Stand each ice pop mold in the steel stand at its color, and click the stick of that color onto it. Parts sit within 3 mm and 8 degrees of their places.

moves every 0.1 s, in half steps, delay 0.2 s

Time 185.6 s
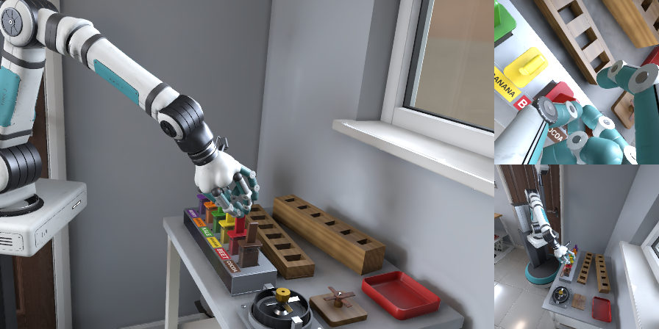C517 R501598483552583522539499408001t500495645i543486647m508508648r494507647l520507593e382508506

R504480496r501501500
R506472495t500489503
R512474479t500515495
R515486463t500521492
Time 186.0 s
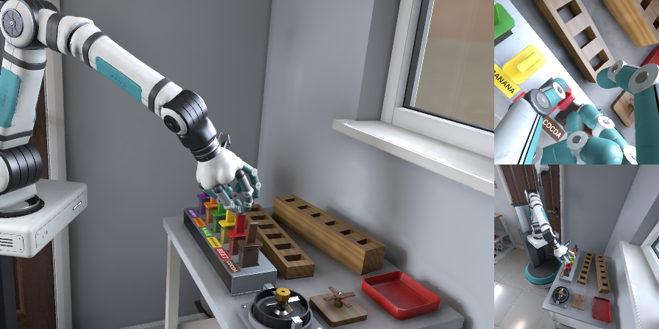C517 R502594482550584522539500408018t500468656i543486647m507507648r494506646l520507593e382509506

R520496449t500519493
R523498446t500510495r501501500
R518506457t500505498
R510514475t500502499
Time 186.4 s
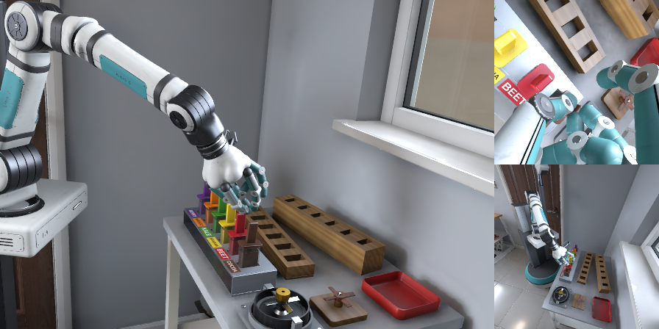C517 R507592473550584522539500408003t500490648i543486647m507507648r494506646l520507593e388511502

R503522490
R498530498
R492538503
R488542505
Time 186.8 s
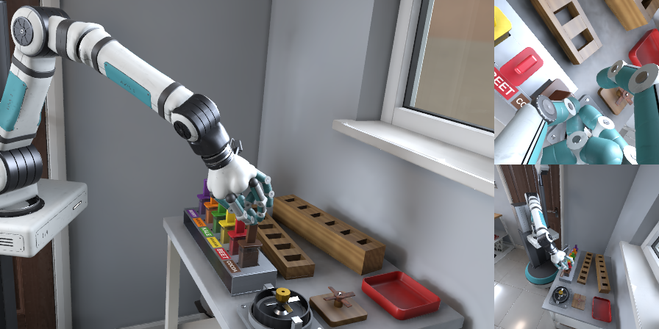C517 R508597470550584522540500408002t500493646i543486647m507507648r494506646l520507593e391512500

R490542505t500495503
Rt500488507
Rt500482510r503496499
Rt500476512r505494498
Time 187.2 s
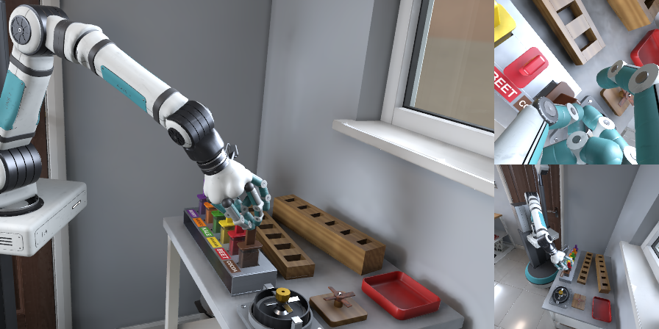C517 R507598471552583521539499408000t500498643i543486647m507508648r494509647l520507593e390512500

R498534500t500471512r504495498
R500516498t500468512r502498499
R504496498t500467511
R506480497t500471508r501500499
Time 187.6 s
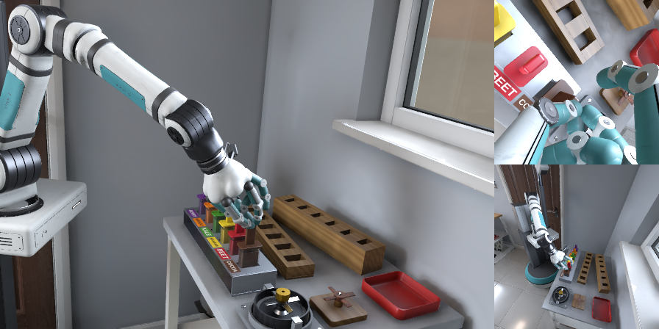C517 R507597470551583521539500408002t500492647i543486647m507507648r494506648l520507593e390512500

R509470493t500489501
R512466473t500517494
R516478453t500524493
R518492449t500520494
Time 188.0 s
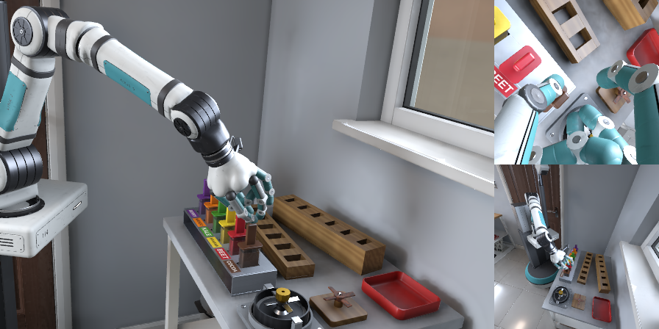C517 R509592467550584522539500408016t500471654i543486647m507507648r494506647l520507593e391512499

R518496457t500511496
R508498475
Rt500502499
R498498500t500501499
